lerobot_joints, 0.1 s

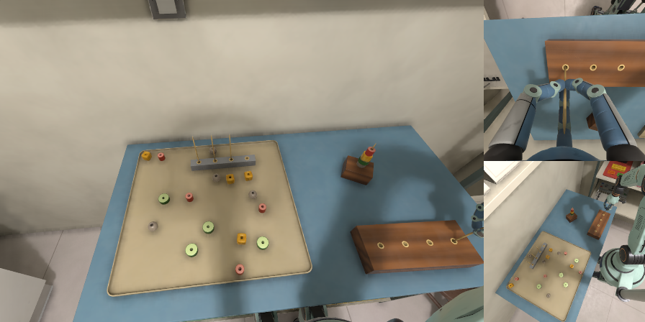R joints 65 20 109 12 48 -130, 182 -414 937, 0 0 -100, 54 84 0, 0, tips 0 -6 146, 6 4 146, -7 4 146. Torso joints 228. Base. Camera 50 201 1469, 61 -7 -79, -11 -99 0
{"j1.pos": 65.0, "j2.pos": 20.1, "j3.pos": 108.6, "j4.pos": 12.0, "j5.pos": 47.9, "j6.pos": -129.7, "grip.pos": 0, "thumb_x.pos": 0.0, "thumb_y.pos": -6.3, "thumb_z.pos": 146.1, "index_x.pos": 6.5, "index_y.pos": 4.4, "index_z.pos": 146.3, "middle_x.pos": -7.4, "middle_y.pos": 4.4, "middle_z.pos": 146.2, "t1.pos": 228.4, "forward.pos": 0.0, "left.pos": 0.0, "turn_left.pos": 0.0}

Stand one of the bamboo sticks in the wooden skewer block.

{"j1.pos": 64.9, "j2.pos": 20.5, "j3.pos": 108.9, "j4.pos": 12.1, "j5.pos": 47.1, "j6.pos": -129.8, "grip.pos": 0, "thumb_x.pos": 0.0, "thumb_y.pos": -0.2, "thumb_z.pos": 143.0, "index_x.pos": -3.4, "index_y.pos": 0.6, "index_z.pos": 141.0, "middle_x.pos": 3.4, "middle_y.pos": -0.1, "middle_z.pos": 140.2, "t1.pos": 228.5, "forward.pos": -0.1, "left.pos": -0.2, "turn_left.pos": 0.0}
